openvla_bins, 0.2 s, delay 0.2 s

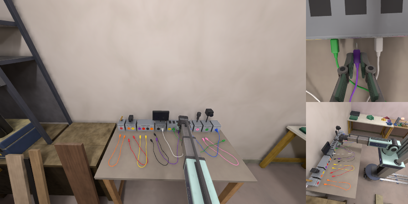R 258 298 1073, 1 65 76, 100 1 -2, 13. Base. Camera 1691, 0 -86 -50

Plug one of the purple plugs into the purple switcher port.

128 126 131 126 128 128 0 128 128 128
